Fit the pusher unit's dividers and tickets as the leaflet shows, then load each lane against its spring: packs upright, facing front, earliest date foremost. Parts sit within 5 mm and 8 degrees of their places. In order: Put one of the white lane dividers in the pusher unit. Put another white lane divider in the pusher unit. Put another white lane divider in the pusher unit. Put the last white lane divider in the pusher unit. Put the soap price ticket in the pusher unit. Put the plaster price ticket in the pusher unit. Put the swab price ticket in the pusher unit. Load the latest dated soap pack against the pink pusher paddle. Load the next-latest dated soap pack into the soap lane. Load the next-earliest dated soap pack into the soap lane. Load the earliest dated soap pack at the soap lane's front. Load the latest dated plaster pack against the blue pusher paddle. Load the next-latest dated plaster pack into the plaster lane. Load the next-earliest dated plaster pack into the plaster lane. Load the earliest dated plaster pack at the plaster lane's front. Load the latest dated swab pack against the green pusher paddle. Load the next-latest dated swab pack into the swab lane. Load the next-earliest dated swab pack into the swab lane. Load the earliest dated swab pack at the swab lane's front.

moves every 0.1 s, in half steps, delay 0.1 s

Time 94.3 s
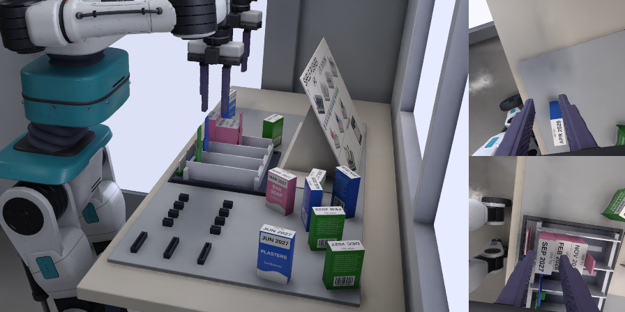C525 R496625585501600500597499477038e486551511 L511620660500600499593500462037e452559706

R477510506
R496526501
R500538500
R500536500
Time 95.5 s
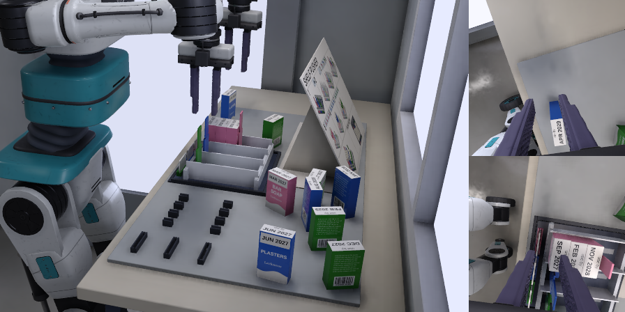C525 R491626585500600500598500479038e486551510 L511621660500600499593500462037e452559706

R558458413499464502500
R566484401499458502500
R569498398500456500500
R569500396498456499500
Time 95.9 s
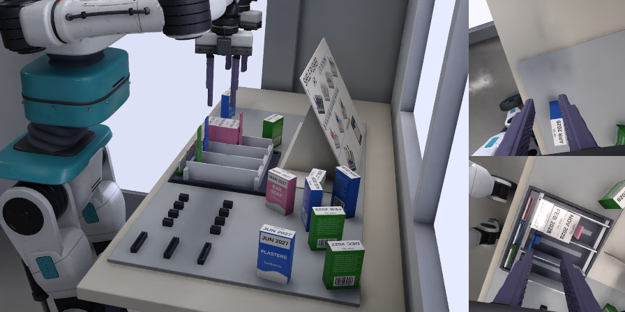C525 R503616567500600501600500505042e483548494 L511620660500600499593499462037e452559706

R569500396498456499500
R569500398498456499500
R569502398498456499500
R569502398500456500500
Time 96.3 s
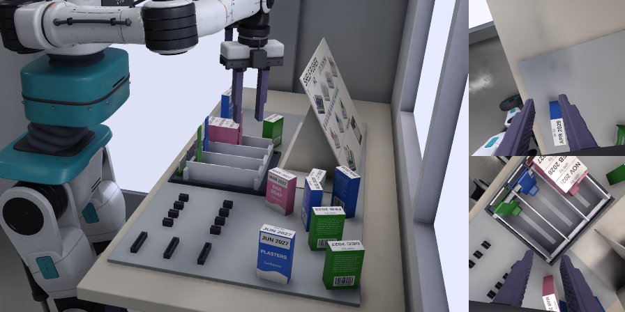C525 R518616543500600500593500538042e478551479 L511620660500600499593499462037e452559706

R566500401500458500500
R558504411499462498500
R541520439499474498500
R523532467498486499500e501510498
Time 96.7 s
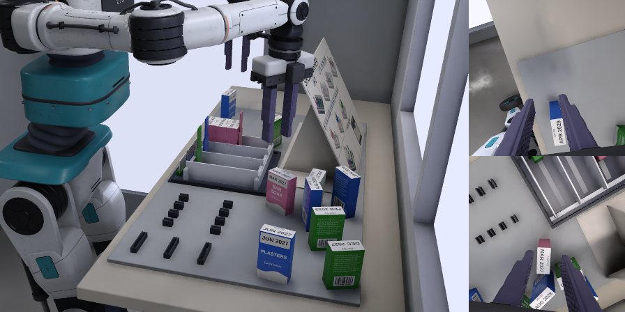C525 R532617521500600501577500564042e475553472 L511620660500600499593499462037e452559706

R510524488498492499500e500502500
R502508499
hold
hold
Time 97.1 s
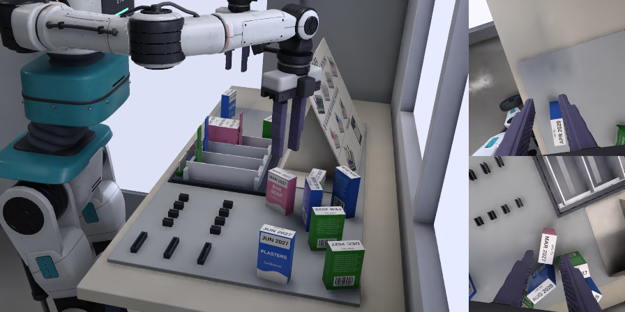C525 R535621517500600500572500570042e474554472 L511620660500600499593500462037e452559706

R500520500
R499542502
R499554502
R499554502
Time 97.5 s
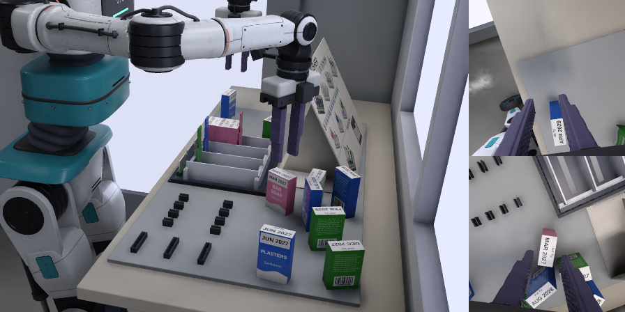C525 R535626517500600500572500570042e475556472 L511620660500600499593500462037e452559706

R500548500
R500538500
R500522500
hold
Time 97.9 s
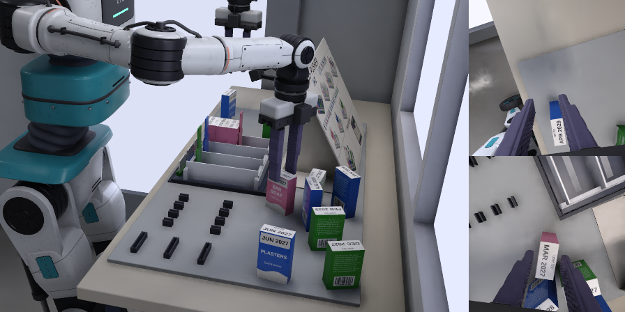C525 R535637517500600500572500570042e475562472 L511620660500600499593499462037e452559706

hold
R500500500500502500485
hold
hold
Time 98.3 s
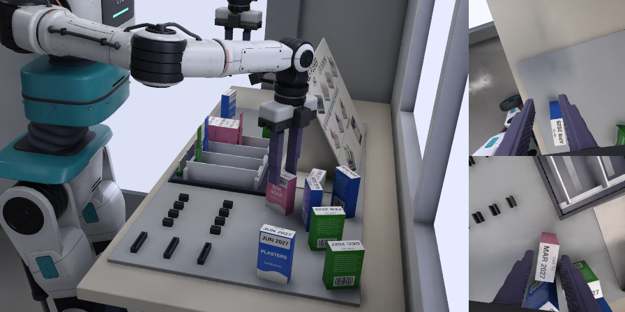C525 R535637517500600500572500569033e475562472 L511620660500600499593499462037e452559706

hold
R500500500500498500497
hold
hold
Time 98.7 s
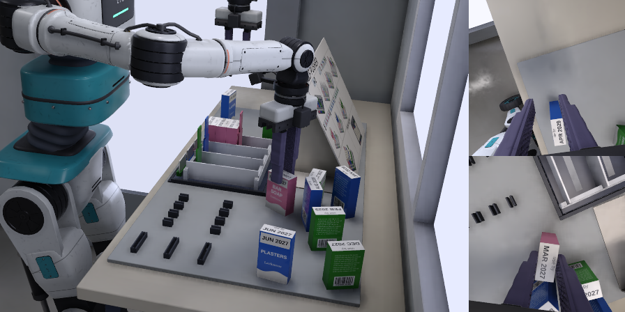C525 R535637517500600500572500570028e475562472 L511620660500600499593500462037e452559706

R489476503500504500500
R470456508500508500500
R438456517502516501500
R408470528503524503500
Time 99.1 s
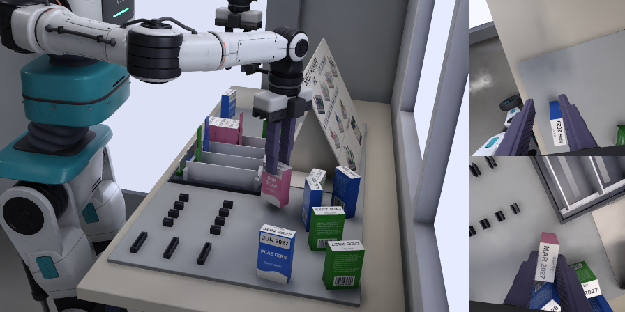C525 R528631519500600501576500565028e472559468 L511620660500600499593500462037e452559706

R392476532503526503500
R386480532503528503500
R385482536503530503500e475488472
R387480541505532504500e481482482
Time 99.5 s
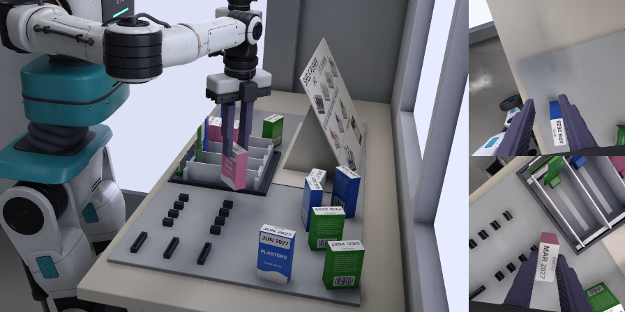C525 R506627526500600503587499549028e467557461 L511620660500600499593500462037e452559706

R393478551505534504500 Le500502500
R397478563505536506500
R415474581507538504500
R437474598507540504500
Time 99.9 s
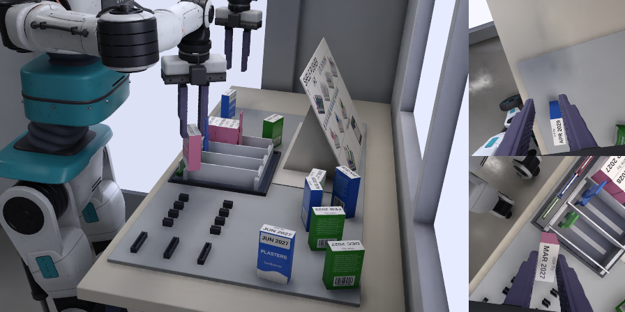C525 R481621541500600507598499521028e467552462 L511620660500600500593500462037e452559706

R471474610505538504500
R500478617506534502500
R522480620506532500500
R532482614506530500500
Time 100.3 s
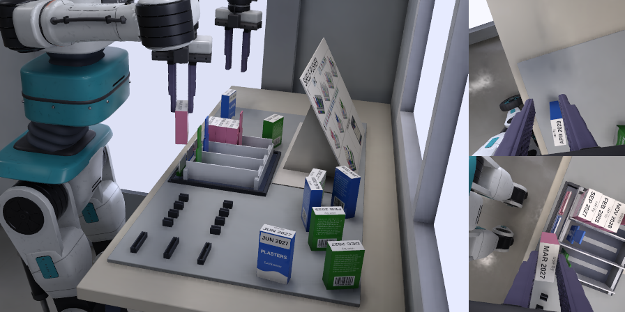C525 R479616563501599510600500497028e477548478 L511620660500600500593500462037e452559706

R534500602504526499500
R530522586504522499500
R519540554504514499500
R511548524502506499500
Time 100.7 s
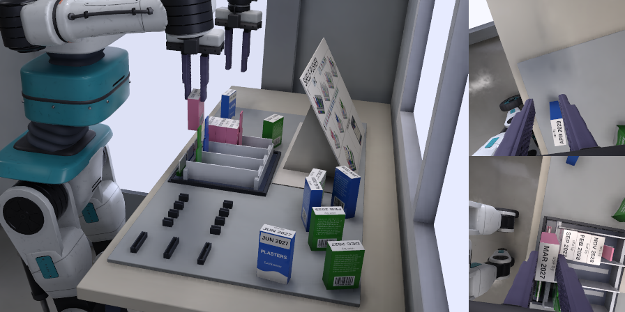C525 R486620584503599512597500478028e485549501 L511621660500600500593500462037e452559706

R506532508502502499500
R502510501
hold
hold
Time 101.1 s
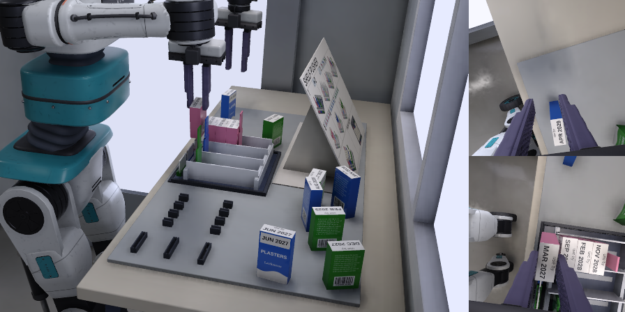C525 R487624585503599513597500477028e485552502 L511620660500600499593499462037e452559706

R523502494
R544504486500502500500
R549504482
R549504477
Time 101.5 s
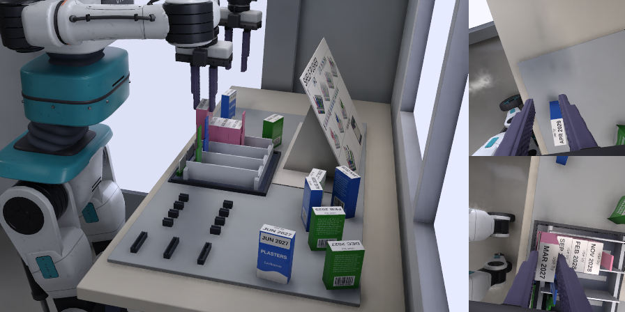C525 R492624584503599514597501476028e485553500 L511620660500600499593499462037e452559706

R534510485
R516516496494502498500
R508522507485502500500
R507526511481500501500
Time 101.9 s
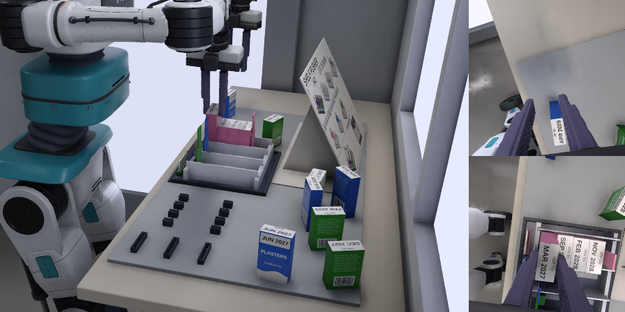C525 R497628583501600510597501476028e486554502 L511620660500600500593499462037e452559706

R503522511483500501500
R499516510487500500500
R498510506
hold
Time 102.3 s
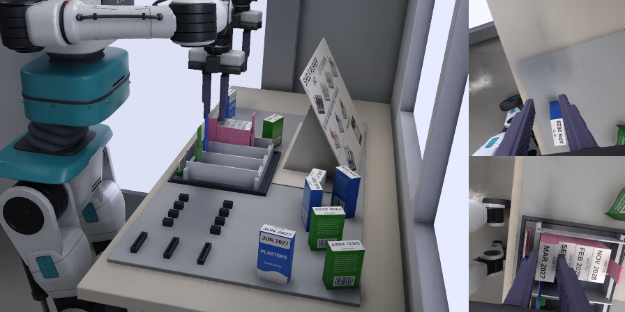C525 R497631585500600501597500476028e486555510 L511620660500600500593500462037e452559706

hold
R501500498498500499510
hold
hold
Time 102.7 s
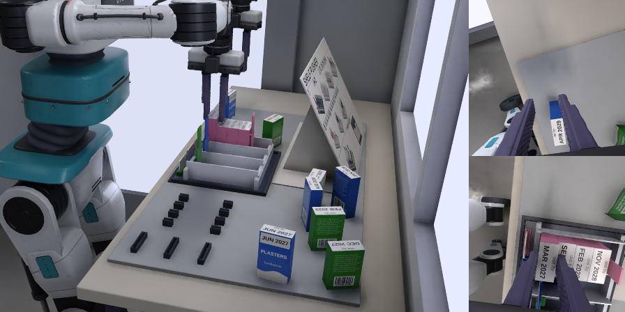C525 R497631585500600500597500477028e486555511 L511620660500600499593499462037e452559706

hold
hold
hold
R499496502
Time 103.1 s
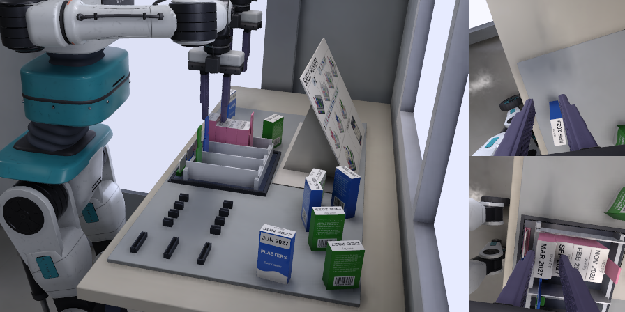C525 R497631584500600500597499476038e486555511 L511620660500600499593499462037e452559706

R499476502
R495456503
R473464506
R453484511
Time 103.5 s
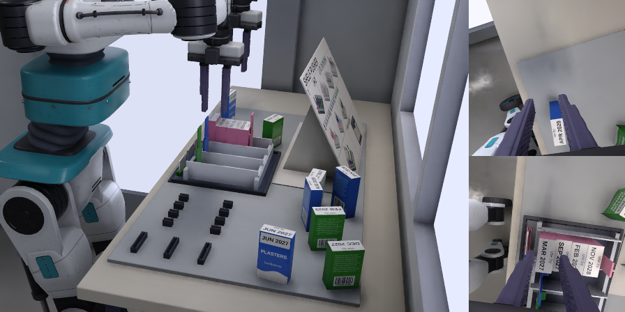C525 R496625585501600500597499476038e486552511 L511620660500600499593500462037e452559706

R466504509
R489518503
R500532500
R502536501
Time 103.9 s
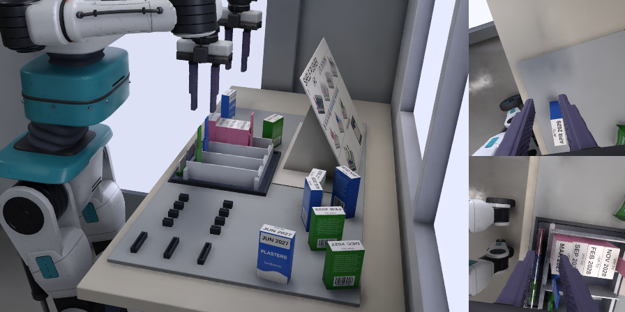C525 R490627586501600500597499476038e486551512 L511620660500600499593500462037e452559706

R500528500
R500518500
R500508500
hold
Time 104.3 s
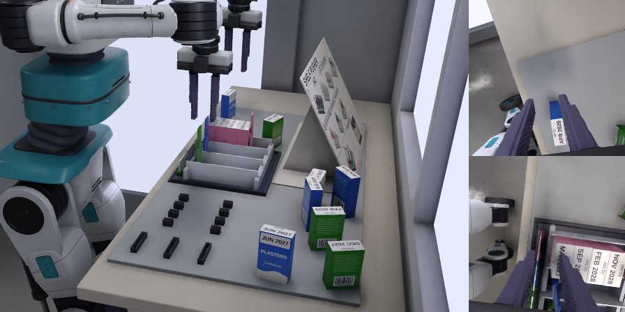C525 R490632587500600500597500476038e486555512 L511620660500600499593499462037e452559706

hold
R501468496500504500500
R507436490500510500500
R524420470500530500500
R539422447499552502500 L499500496
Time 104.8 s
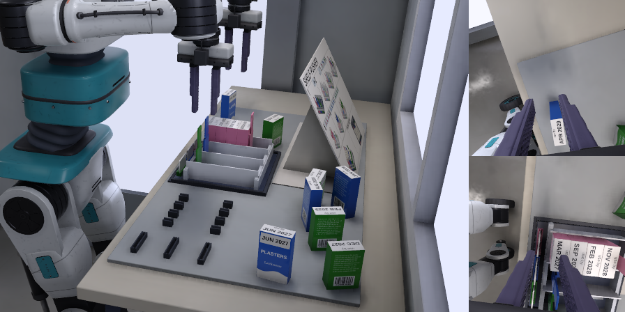C525 R491625586501600500596499473038e486551511 L511620660500600499593499462037e452559706

R551448430501568502500e488466438 L495500475
R557478421500578500500 L488500448
R559494416500580500500 L484498428502498501500e540490485
R561500416500580500500 L482500421e548486479
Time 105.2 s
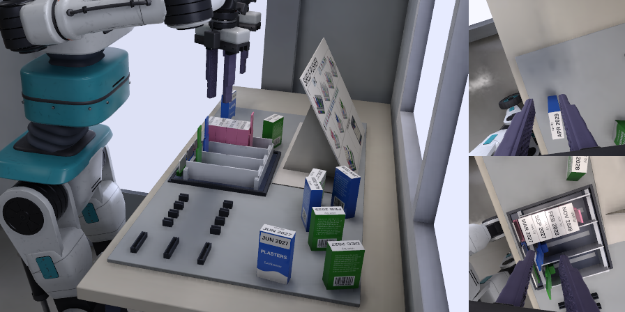C525 R501614571500600500572500430038e483544498 L510620654500600499593499462037e455559705

R561502416498582499500 L488510438
R560500418498582499500 L492516464
R560498420500580500500 L496512484
R558500417500580500500 L499504496
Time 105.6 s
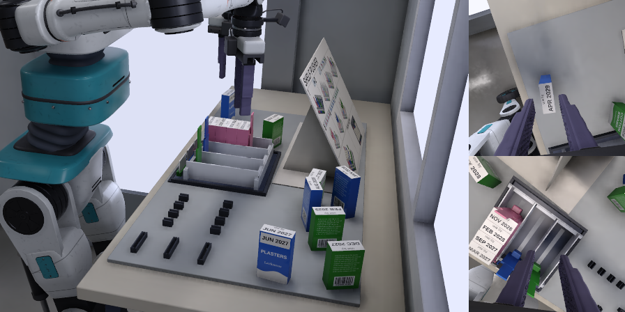C525 R516613550500600500508500400038e479543483 L506623640500600501593500463037e464557702

R559502416498582499500
R561500416498582499500
R560500418498580499500
R560500418498580499500
